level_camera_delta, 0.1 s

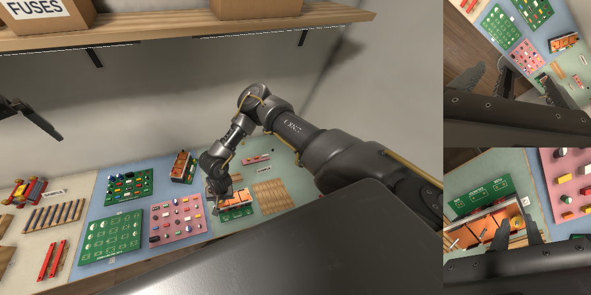R -10 694 229, 0 100 0, -100 0 -10, 28. L -400 236 173, 0 100 0, 64 0 77, 110. Base. Head -20 52. Camera 795, 0 79 62, 100 0 0

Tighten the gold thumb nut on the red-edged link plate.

R500501500500495500474 L500500500 B500500500
